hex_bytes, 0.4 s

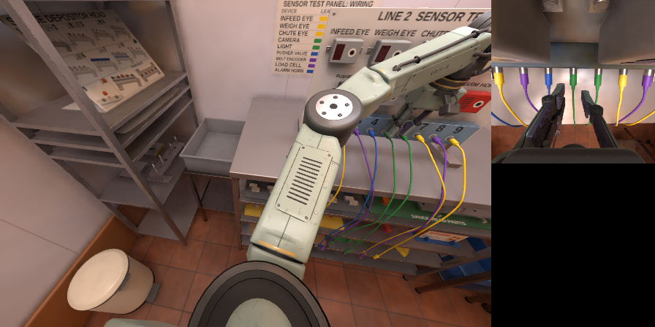R 489 292 446, 3 99 17, 98 0 -19, 29. Base. Head 10 45. Camera 1313, 0 71 71, 100 0 0

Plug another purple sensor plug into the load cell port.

75A7FF749800800800C32800800800800800
